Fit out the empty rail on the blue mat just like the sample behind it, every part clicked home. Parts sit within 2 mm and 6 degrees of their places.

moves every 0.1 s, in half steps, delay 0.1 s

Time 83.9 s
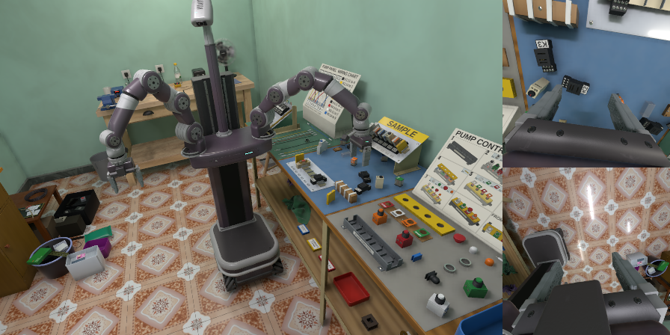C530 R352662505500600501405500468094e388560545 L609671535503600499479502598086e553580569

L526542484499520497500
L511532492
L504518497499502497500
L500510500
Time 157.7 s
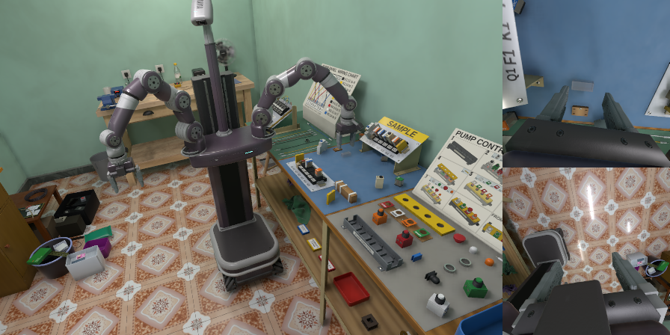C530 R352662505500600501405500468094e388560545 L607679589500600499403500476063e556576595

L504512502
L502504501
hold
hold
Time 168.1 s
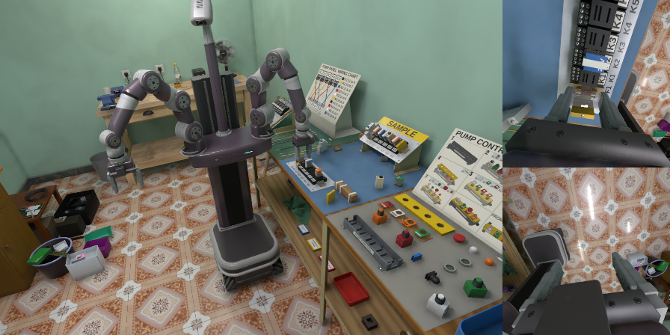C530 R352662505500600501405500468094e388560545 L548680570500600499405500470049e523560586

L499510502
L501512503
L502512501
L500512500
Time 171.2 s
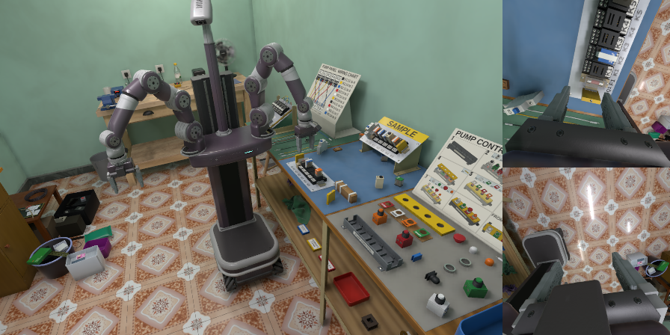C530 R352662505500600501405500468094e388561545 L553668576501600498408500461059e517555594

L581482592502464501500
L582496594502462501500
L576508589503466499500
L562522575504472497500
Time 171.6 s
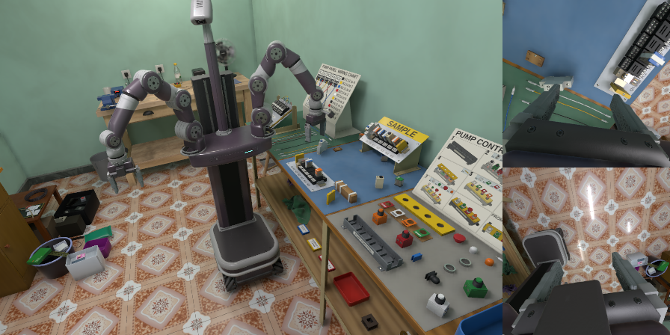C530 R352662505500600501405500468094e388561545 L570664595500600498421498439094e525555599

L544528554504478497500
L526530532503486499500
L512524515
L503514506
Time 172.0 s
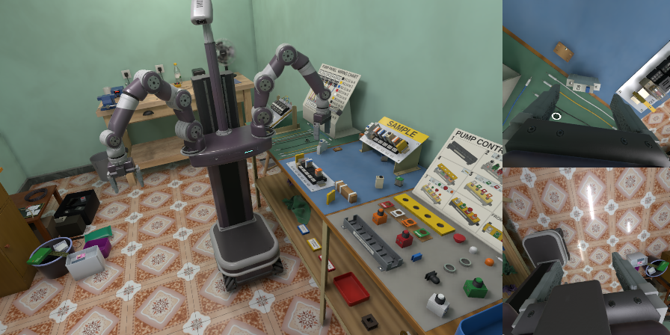C530 R352662505500600501405500468094e388561545 L580669607500600498432499427094e535559604

L502506501
hold
hold
hold
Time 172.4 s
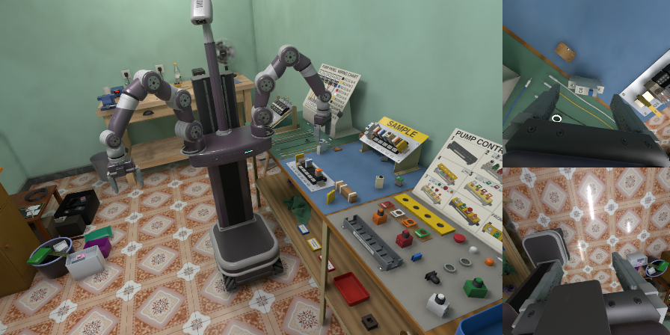C530 R352662505500600501405500468094e388561545 L581671607500600499432500427094e537560604

L499518502501500498500
L499540502
L499552502
L499552502
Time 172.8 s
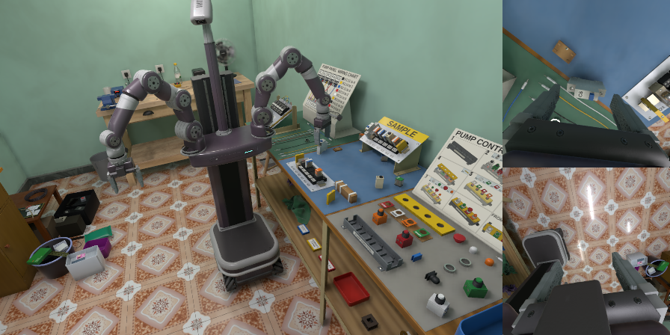C530 R352662505500600501405500468094e388561545 L581677607501600499432500427094e540562604

L500540500
L498528499
L498516499
L497510501
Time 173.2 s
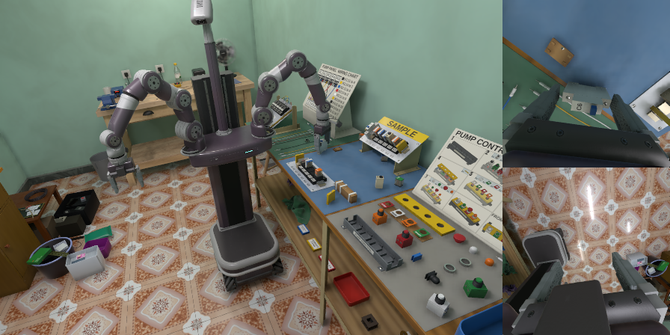C530 R352662505500600501405500468094e388561545 L580685607501600499432500427094e546567605

hold
L500500500
hold
L500498500500500500460
L500500500500500500460
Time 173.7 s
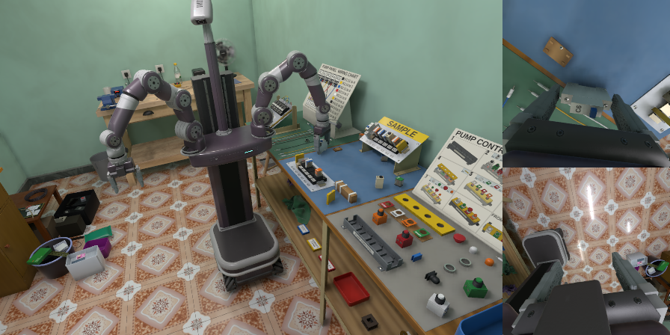C530 R352662505500600501405500468094e388561545 L580686607501600500432500427094e546568605

L500500500500500500460
L500500500500500500490
L500500500500500500490
L500500500501500498490
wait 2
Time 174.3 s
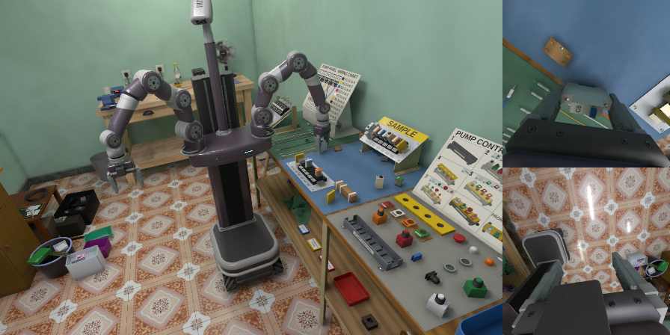C530 R352662505500600501405500468094e388561545 L580686607501600500432501427079e546568605

hold
hold
L498484499
L496464495500502500500
L485440485500506500500
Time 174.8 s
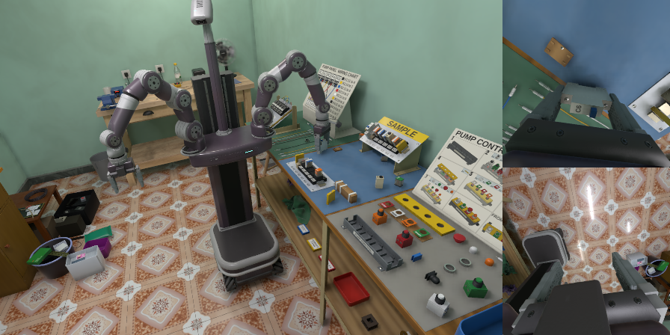C530 R352662505500600501405500468094e388561545 L580682607502600500432501427079e544566604

L473426475500512500500
L453424455501520503500
L436432440501528503500
L426446430499534502500
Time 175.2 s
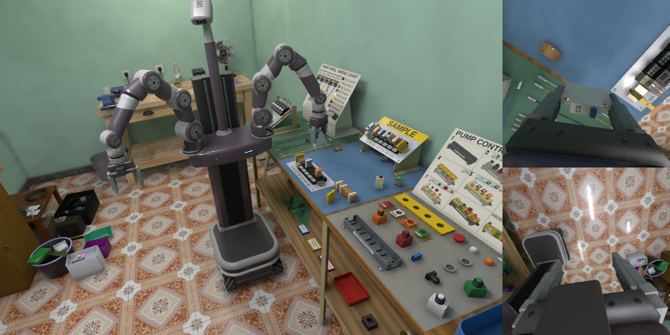C530 R352662505500600501405500468094e388561545 L573669600502600501424502435079e532558601

L419460426498536504500
L418476424498536504500
L421492426498534504500
L435512439496530503500
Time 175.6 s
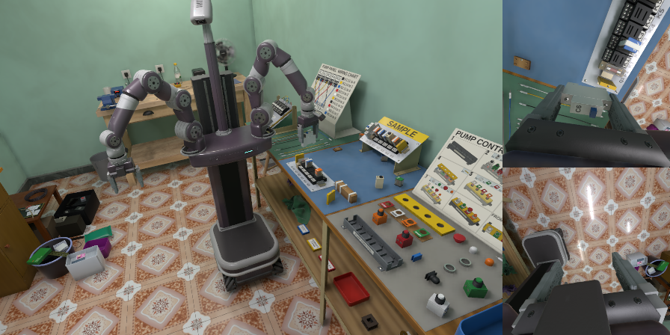C530 R352662505500600501405500468094e388561545 L555662584502600501410502457079e513552597

L451528455496522503500
L473546475497512501500
L488558489
L496558498
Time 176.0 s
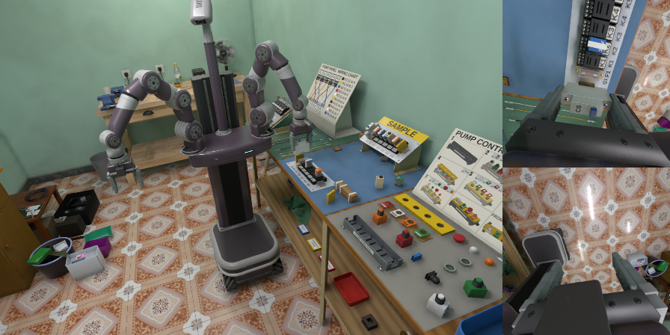C530 R352662505500600501405500468094e388561545 L547669576502600500405502470079e512553595

L500548500
L499534502
L499522502500502500500
L500512500
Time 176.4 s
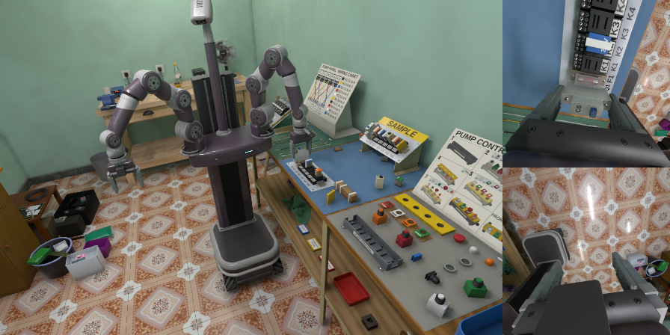C530 R352662505500600501405500468094e388561545 L546679576501600500405501470079e521557589

L500506500
L499502502
L501502503
L502500501
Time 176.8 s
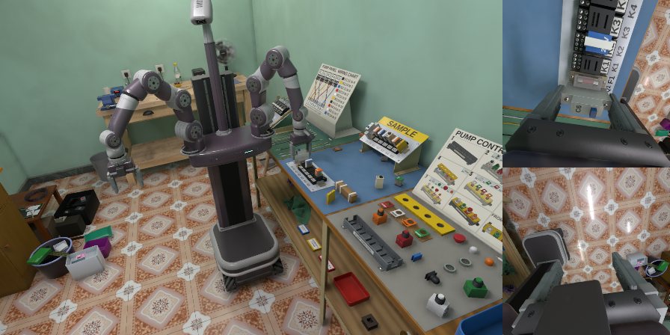C530 R352662505500600501405500468094e388561545 L546680576501600500405501470079e523558588

hold
L500498500
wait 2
L502502501
L502506501
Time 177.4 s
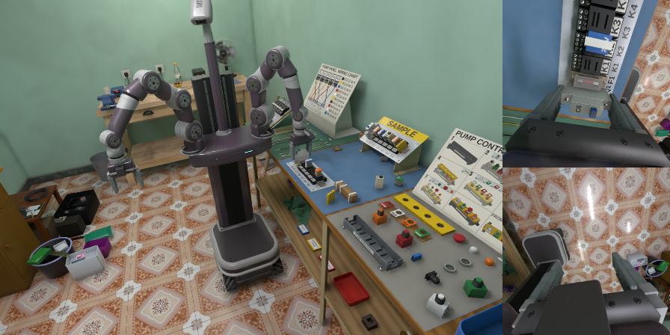C530 R352662505500600501405500468094e388561545 L546680575501600500405501470079e523559588

L500510500
L500514500
L500514500
L501512503
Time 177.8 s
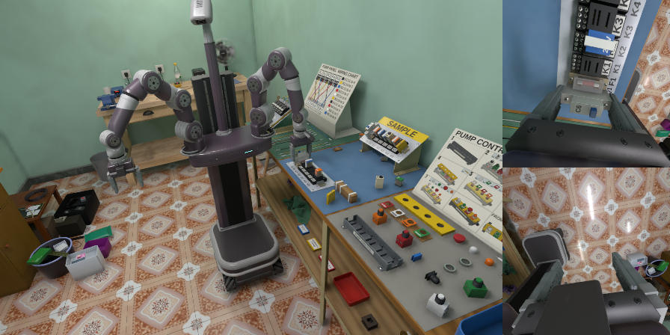C530 R352662505500600501405500468094e388561545 L546683575501600500405501470079e526560587

L501510503
L501514503500500500500
L499518502
L499520502
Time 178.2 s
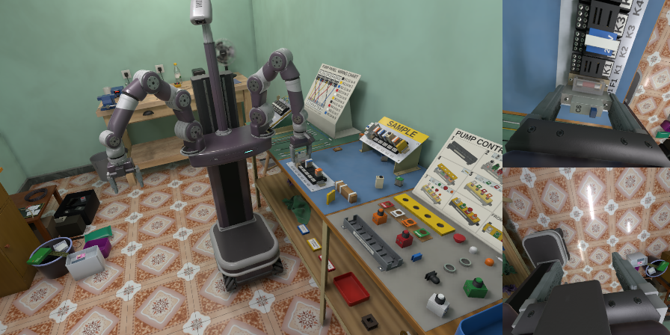C530 R351662505500600501405500468094e388561545 L546684575502600499405502470079e527561586

hold
L499516502
hold
hold
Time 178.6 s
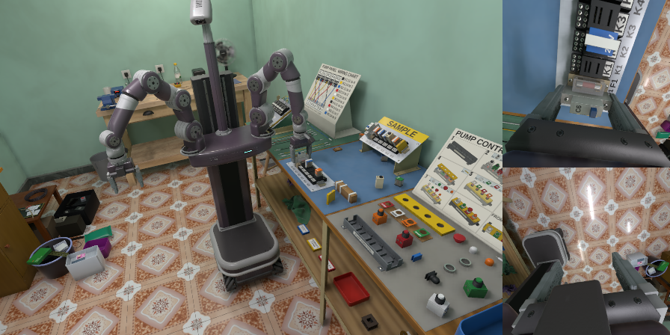C530 R351662505500600501405500468094e388561545 L547685575502600499405501470079e528562586

L499510502
L499504502
L499500502
L499496502
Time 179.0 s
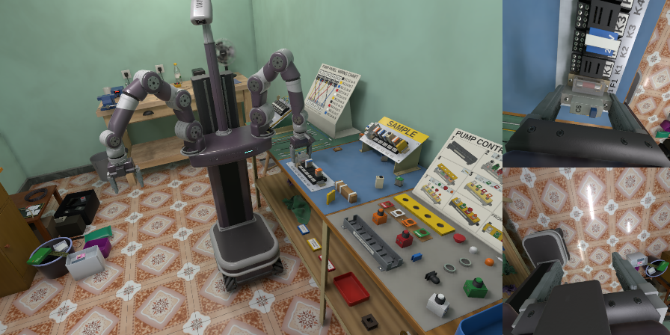C530 R352662505500600501405500468094e388561545 L547685575501600499405501470079e528562586

hold
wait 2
L499496502500500500511
hold
hold
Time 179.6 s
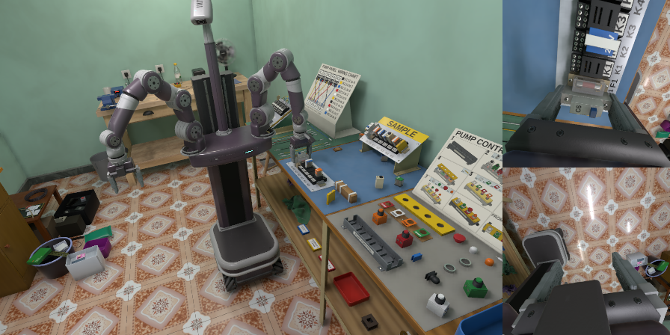C530 R352662505500600501405500468094e388561545 L546685575501600499405501470085e527561586

hold
L502490501
L502472501
L504454502500502500500
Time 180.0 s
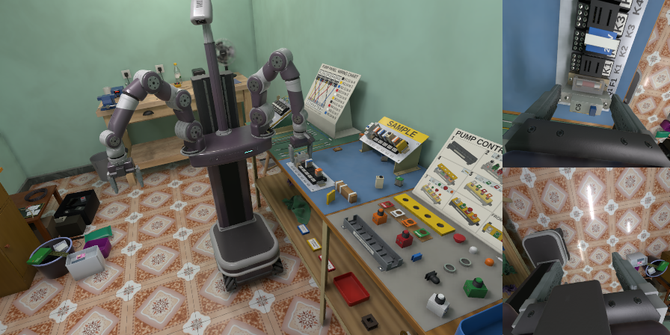C530 R352662505500600501405500468094e388561545 L546684576501600500405501470090e526561587

L506440505500504500500
L524440515500510500500
L552446529503522499500
L576456544504534497460
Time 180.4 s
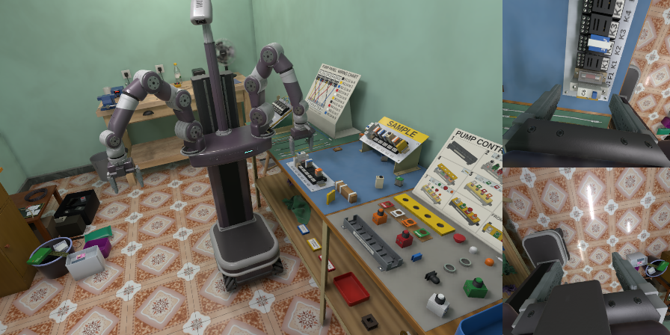C530 R352662505500600501405500468094e388561545 L550671578502600499403502476090e516554594

L593466555505544496460
L601474561505550496461
L604482565507552495500
L605488566507554495500
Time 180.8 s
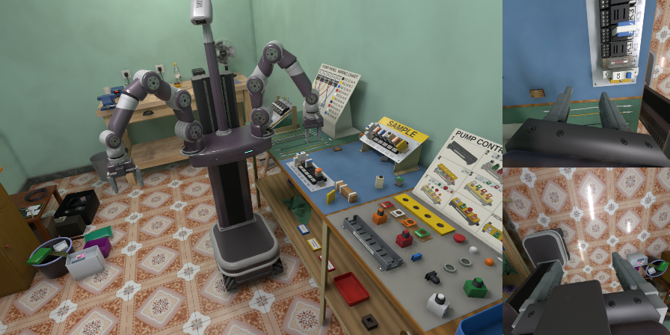C530 R352662505500600501405500468094e388561545 L567664587504600500400504504043e521554597

L605496566507554495500
L605500566507552495500
L605506566508550493500
L608508565508548493500
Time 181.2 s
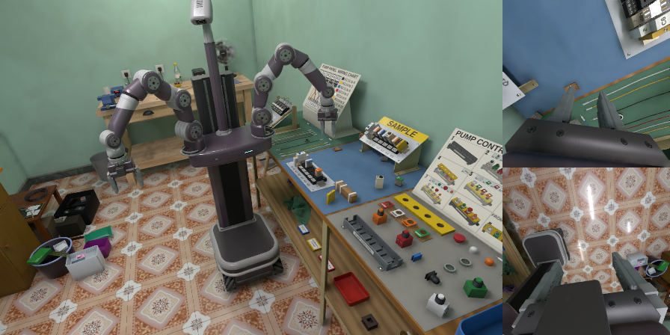C530 R352662505500600501405500468094e388561545 L589662601508600502409506542042e534558601

L609512563507544495500
L608516561507542495500
L609522559507538495500
L608526556507536495500
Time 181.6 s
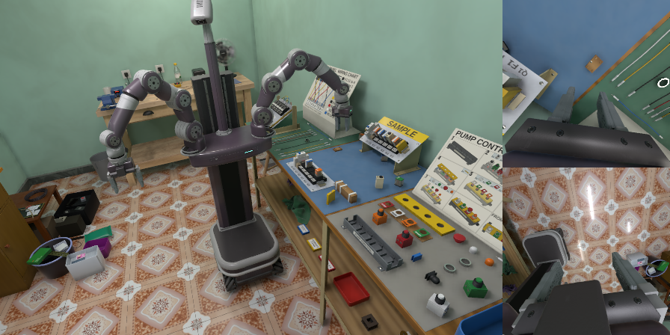C530 R352662505500600501405500468094e388561545 L612665614511599503428506570042e550567606

L609530554507534495500
L599532549507528495500
L581536540505522496500
L558536528504516497500
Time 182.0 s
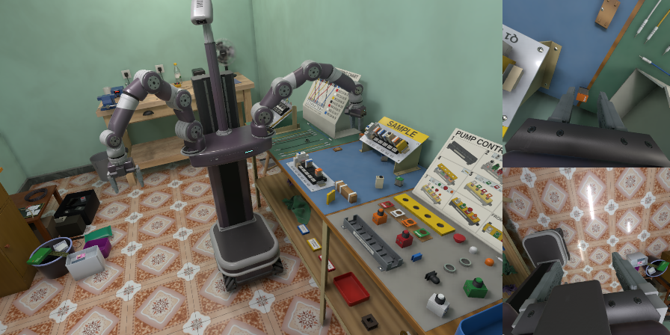C530 R352662505500600501405500468094e388561545 L636671627514599505449503586042e568588613

L534532517504508497500
L516522508502504496500
L507512504
L502504501
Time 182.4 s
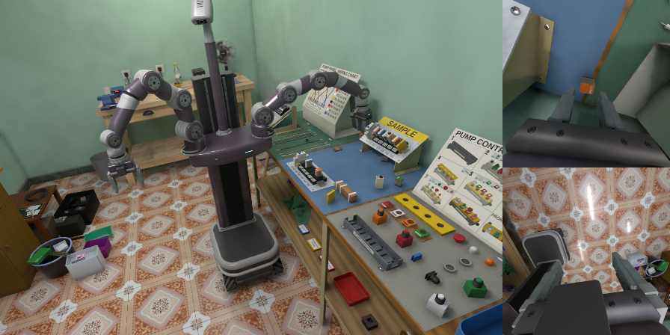C530 R352662505500600501405500468094e388561545 L643677630515599505454502589042e572595615

hold
hold
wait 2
L496498498
hold
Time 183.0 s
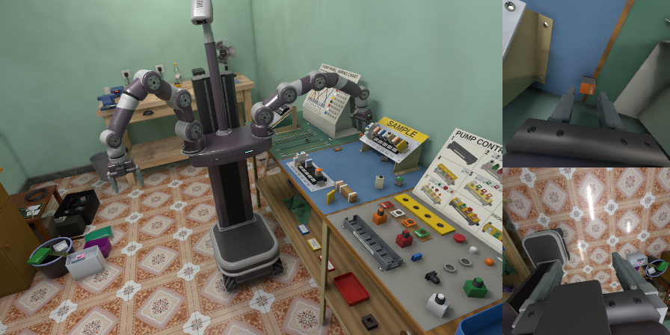C530 R352662505500600501405500468094e388561545 L643678630516599505454503589042e572595615

hold
hold
L498512499499500502500
L496526500498500504500
L496532500500500504500
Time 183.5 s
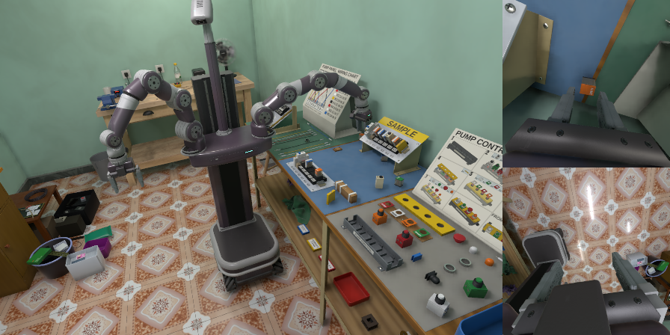C530 R352662505500600501405500468094e388561545 L643680630515599505454503589042e573597615

L498528499500500504500
L496520498
L498512499
L497508501
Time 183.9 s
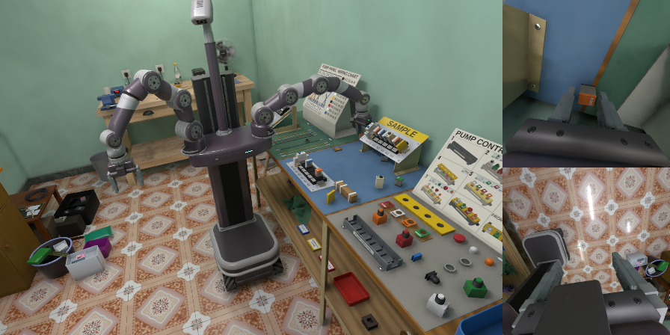C530 R352662505500600501405500468094e388561545 L643685630512599504454502589042e574601615

L497504501
hold
L500498500
L500498500500500500460
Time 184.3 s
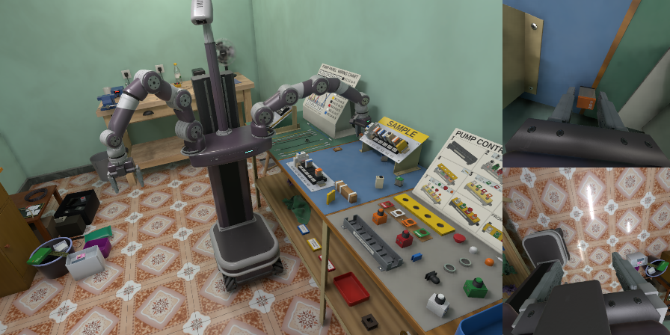C530 R352662505500600501405500468094e388561545 L643687630512599504454502589042e574601615

L498498499500500500460
L498498499500500500473
hold
hold
hold
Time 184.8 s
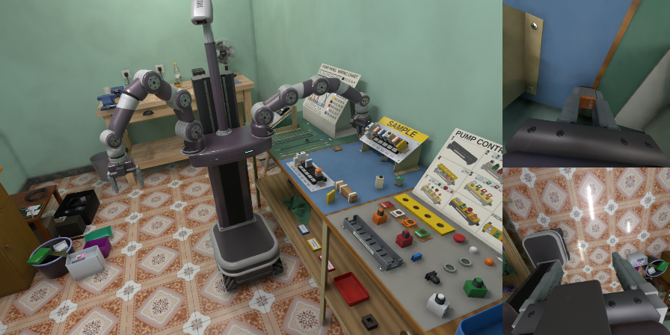C530 R352662505500600501405500468094e388561545 L643687630512599504454502589027e574601615

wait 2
L495482497
L486462493500496500500
L464446479500490500500
L439442466497484501500
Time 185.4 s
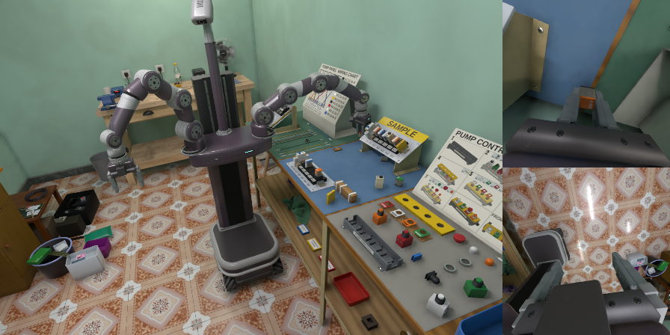C530 R352662505500600501405500468094e388561545 L641682629512599505452502588027e573598615

L418442453496478503500
L405450444498472504500
L399458439500468504500
L396464435497466505500
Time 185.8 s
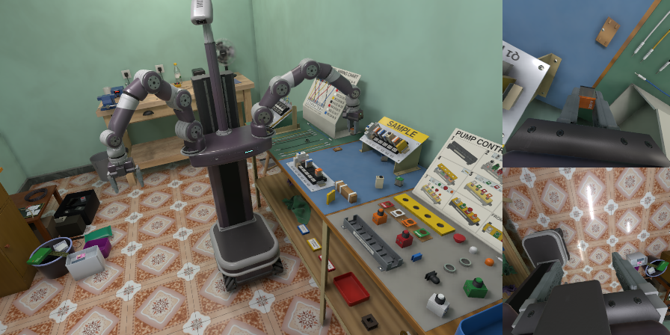C530 R352662505500600501405500468094e388561545 L621670616511599506435503576027e558575607

L397468433497464505500
L398472431497460505500
L399476430498458504500
L401480426498454504500
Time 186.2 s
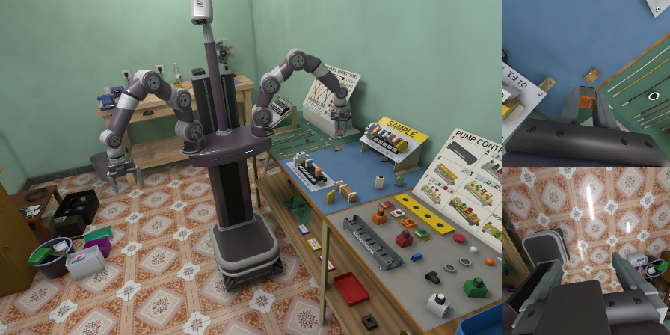C530 R352662505500600501405500468094e388561545 L602665604508599507418503558027e546565601

L404484425498452504500
L405490423498450504500
L405494423498448504500
L405500422500448504500
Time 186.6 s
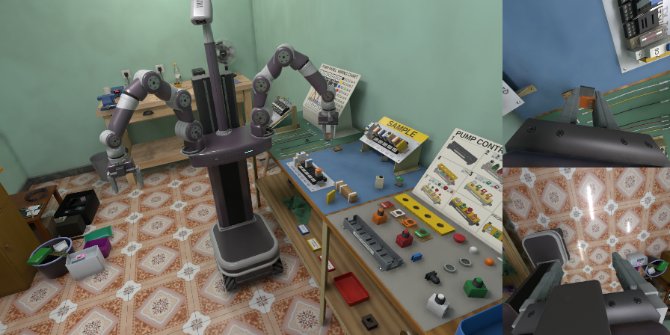C530 R352662505500600501405500468094e388561545 L581662588505599509403502525027e532558595

L407508423501448503500
L406516424501448503500
L412524432501454503500
L420532441499460502500
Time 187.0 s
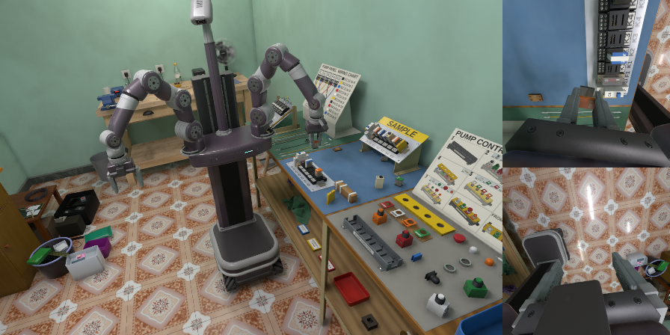C530 R352662505500600501405500468094e388561545 L559666570500599511401502484027e522556587

L442538456499472502500
L465540473499482502500
L484532487
L495524497
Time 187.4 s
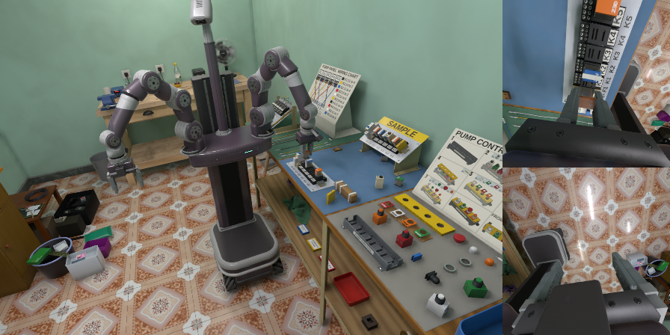C530 R352662505500600501405500468094e388561545 L550673563498599511405501470027e523559582

L500514500
L500508500
L500504500
L499502502
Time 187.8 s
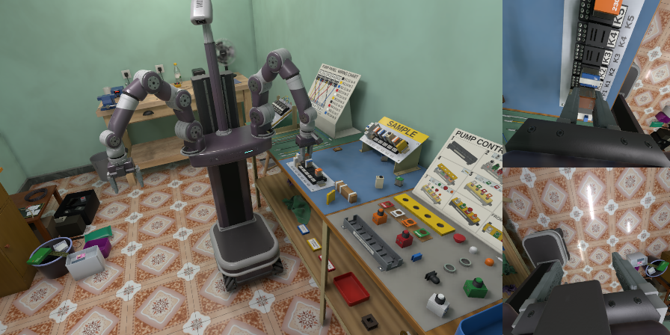C530 R352662505500600501405500468094e388561545 L550676563498599511405501470027e524560581

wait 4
L502500501
hold
L503500504
hold
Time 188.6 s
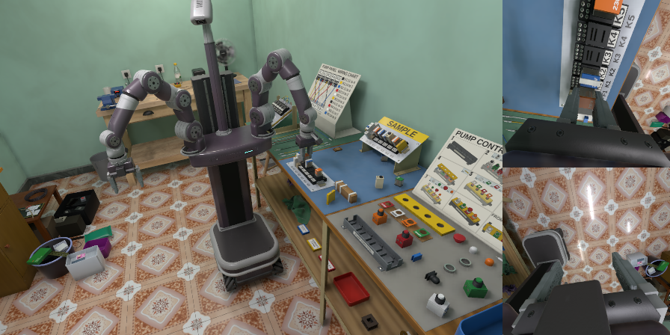C530 R352662505500600501405500468094e388561545 L550676563498599511405501470027e524560580

hold
hold
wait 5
L500502500
L498506499
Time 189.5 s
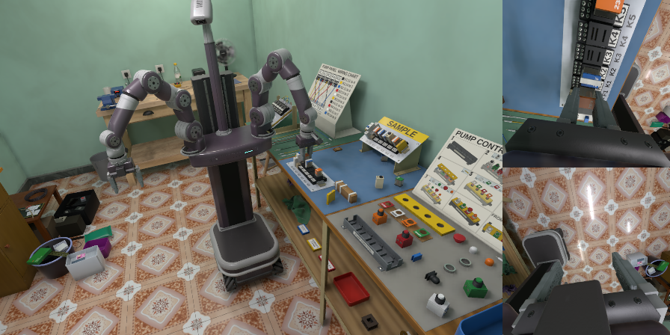C530 R352662505500600501405500468094e388561545 L550676563498599511405501470027e524560580

L500508500
L500510500
L500510500
L499512502
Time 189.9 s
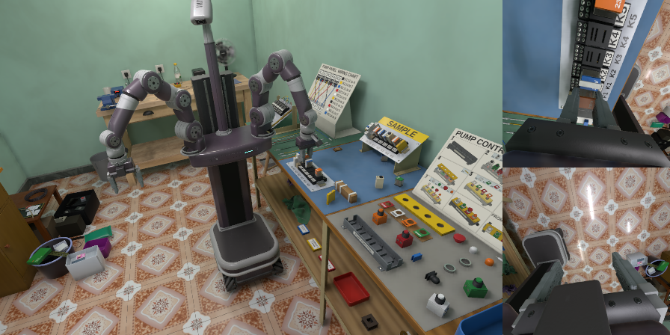C530 R352662505500600501405500468094e388561545 L550678563498599511405501470027e526561579

L499514502
L499516502
L499520502
L499522502
